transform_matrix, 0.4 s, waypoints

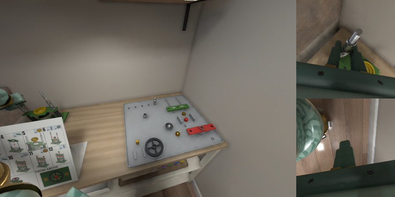R 151 -289 466, 19 -5 -98, 66 -73 17, 0. L 293 910 1016, 32 64 -70, 90 -44 0, 20. Base. Head 20 38. Camera 137 30 1416, 74 27 -62, 34 -94 0
right matrix: 0.725 0.661 0.194 0.151 0.680 -0.732 -0.048 -0.289 0.111 0.167 -0.980 0.466; gripper: 0.000
left matrix: 0.307 0.898 0.315 0.293 0.633 -0.440 0.637 0.910 0.710 0.004 -0.704 1.016; gripper: 0.020
base: 0.000 0.000 0.000
head: 0.348 0.662

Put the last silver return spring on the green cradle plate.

right matrix: 0.725 0.661 0.195 0.151 0.680 -0.732 -0.047 -0.290 0.111 0.167 -0.980 0.466
left matrix: 0.317 0.897 0.308 0.293 0.635 -0.442 0.634 0.908 0.705 -0.005 -0.710 1.004; gripper: 0.017
head: 0.341 0.667
